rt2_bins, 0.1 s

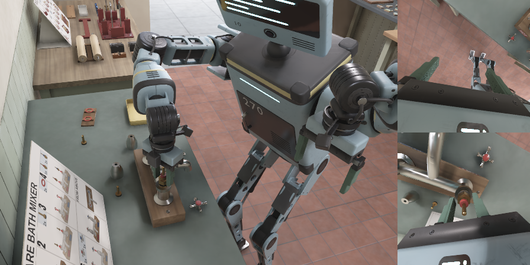R 519 -1 132, 0 1 -100, -25 97 1, 40. L 339 351 342, 0 0 -100, 0 -100 0, 110. Base. Camera 900 587 850, -51 -60 -62, -79 62 5

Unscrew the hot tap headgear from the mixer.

0 128 129 128 127 128 88 162 128 128 128 128 128 128 0 128 128 128
